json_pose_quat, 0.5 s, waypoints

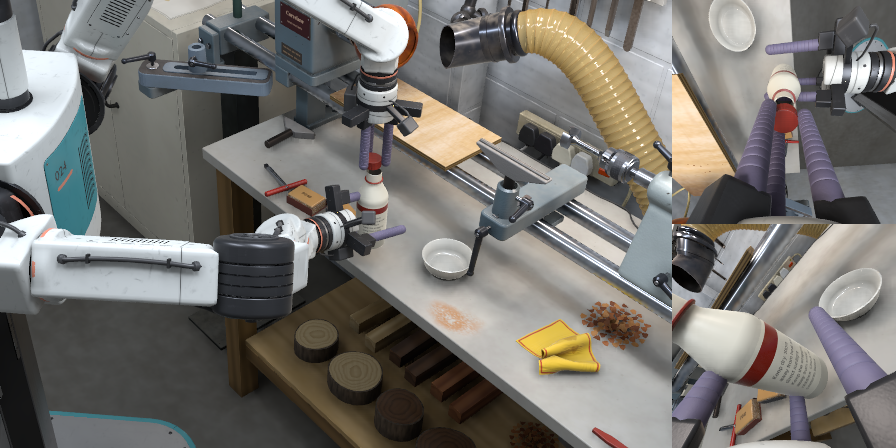R 616 243 107, 69 68 -24, 70 -71 0, 81. L 590 247 236, 0 0 -100, -62 -79 0, 32. Camera 589 -1124 1182, -3 78 -63, 100 7 3
{"right": {"position": [0.616, 0.243, 0.107], "rotation": [0.233, -0.729, -0.301, -0.569], "gripper": 0.081}, "left": {"position": [0.590, 0.247, 0.236], "rotation": [0.000, -0.945, 0.327, 0.001], "gripper": 0.032}}

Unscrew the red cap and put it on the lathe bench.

{"right": {"position": [0.620, 0.249, 0.102], "rotation": [0.277, -0.750, -0.266, -0.539], "gripper": 0.076}, "left": {"position": [0.515, 0.326, 0.227], "rotation": [0.000, -0.945, 0.327, 0.002], "gripper": 0.022}}
